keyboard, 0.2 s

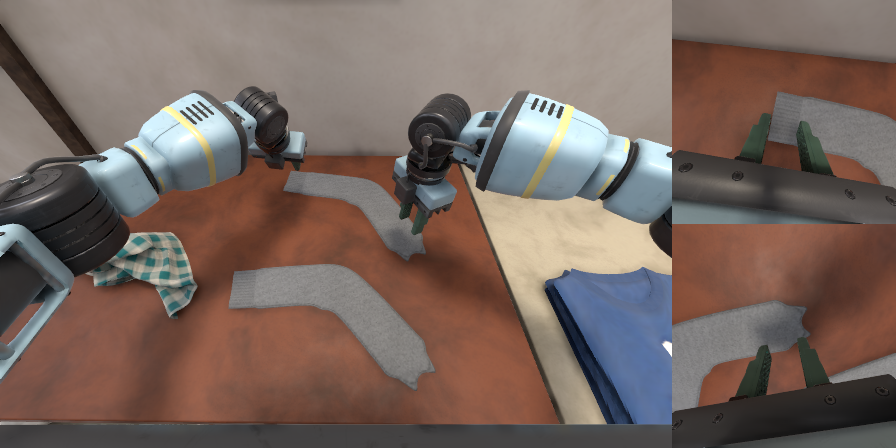R 148 444 382, 0 100 0, 42 0 -91, 33. L -114 450 564, 7 88 48, 99 1 -16, 33. Base. Head 0 50. Camera 1343, 0 77 64, 100 0 0

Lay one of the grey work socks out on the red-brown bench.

R> a2 f23 w2 L> d9 f23 w3
